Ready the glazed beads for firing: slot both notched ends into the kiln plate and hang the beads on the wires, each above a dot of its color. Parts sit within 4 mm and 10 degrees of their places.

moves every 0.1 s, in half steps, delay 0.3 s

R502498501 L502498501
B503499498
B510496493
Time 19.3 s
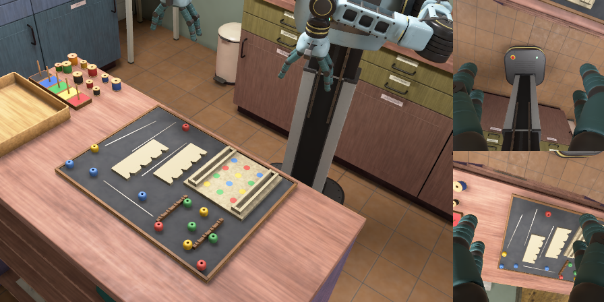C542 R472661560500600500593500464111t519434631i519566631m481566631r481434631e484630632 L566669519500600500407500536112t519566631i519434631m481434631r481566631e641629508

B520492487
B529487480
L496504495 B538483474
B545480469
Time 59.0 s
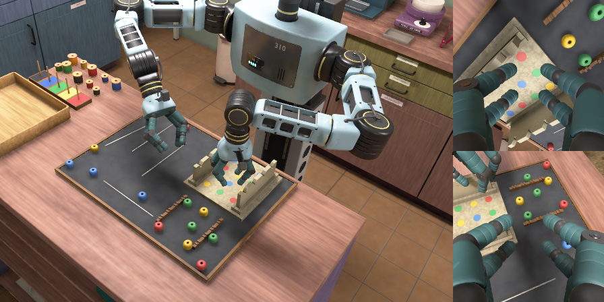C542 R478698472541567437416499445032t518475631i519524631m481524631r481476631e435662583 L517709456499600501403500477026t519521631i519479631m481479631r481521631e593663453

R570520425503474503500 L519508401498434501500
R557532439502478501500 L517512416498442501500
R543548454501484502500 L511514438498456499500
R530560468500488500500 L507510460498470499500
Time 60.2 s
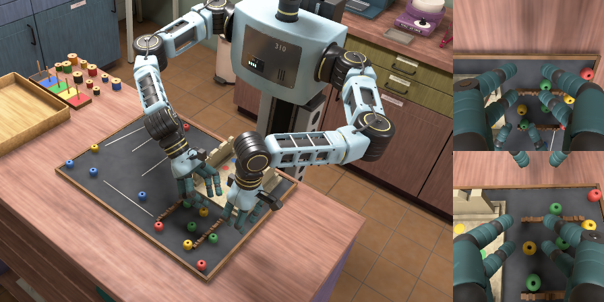C542 R502718446556570456438500421032t518475631i519524631m481524631r481476631e456674545 L523712425500600500439500421026t519521631i519479631m481479631r481521631e594664453

hold
hold
hold
hold
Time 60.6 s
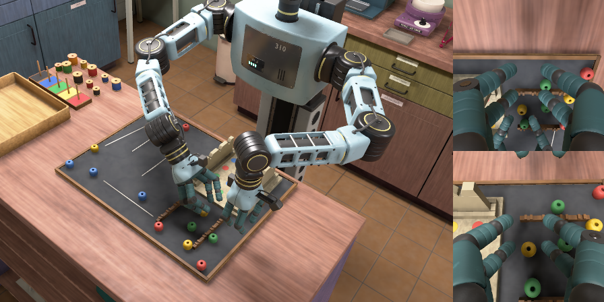C542 R502721445556571457439500421032t518475631i519524631m481524631r481476631e457676544 L523712425500600500439500421026t519521631i519479631m481479631r481521631e594664453

R499498504 L499498504
R497498505 L497500505
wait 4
R499506504
R499514504
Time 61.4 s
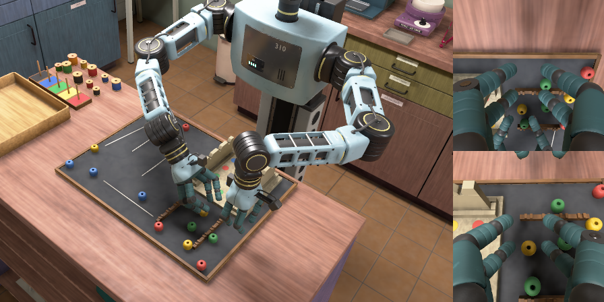C542 R502721445556571457439500421032t518475631i519524631m481524631r481476631e457676545 L522712425500600500439500421026t519521631i519479631m481479631r481521631e593664453

R499526504
R501532502
R501528502
R501520502
R501510504
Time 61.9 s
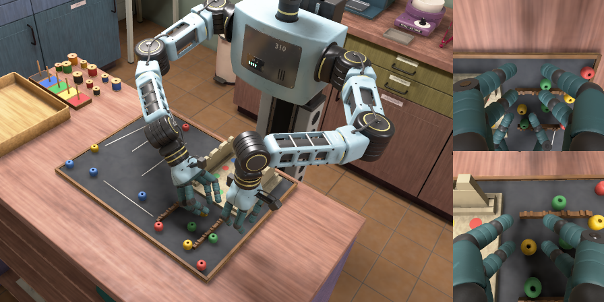C542 R502725446556571457439500421032t518475631i519524631m481524631r481476631e457678545 L522712425500600500439500421026t519521631i519479631m481479631r481521631e593664453

R501504504
hold
hold
hold
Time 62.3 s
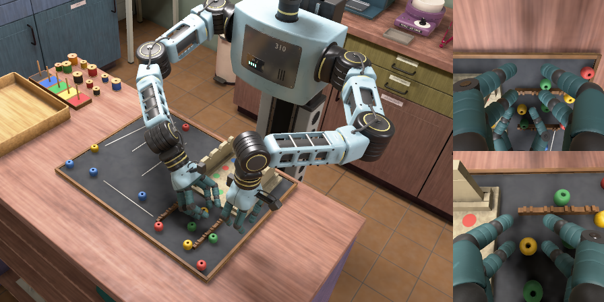C542 R502728445556571457439500421032t518475631i519524631m481524631r481476631e458679544 L522712425500600500439500421026t519521631i519479631m481479631r481521631e594664453

Rt500506499i500496500m500496500r500505500
hold
Rt500505500i500496500m500496500
Rt500504500i500496500m500496500r500505500
R501492502i500496500m500496500
R499486502i500497499m500496499r500504499
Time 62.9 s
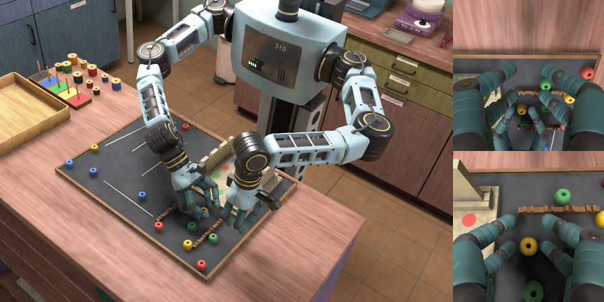C542 R502728445556571457439500421024t518480631i519521631m481521631r481479631e458679544 L522712425500600500439500421026t519521631i519479631m481479631r481521631e593664453

R499472504t500504498i500493497m500492497r500508497
R498458507t500505498i500492497m500491497r500509497
R493442510t500505498i500493498m500491497r500510497
R486432517r500509497e480462510
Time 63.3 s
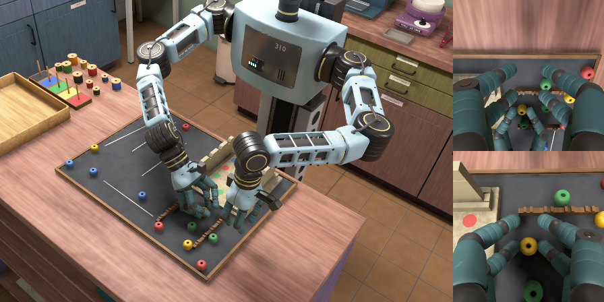C542 R502727445556571457439500421018t518483631i519518631m481519631r481482631e458679544 L522712425500600500439500421026t519521631i519479631m481479631r481521631e593664453

R471434527
R456442542
R438458558
R423474573
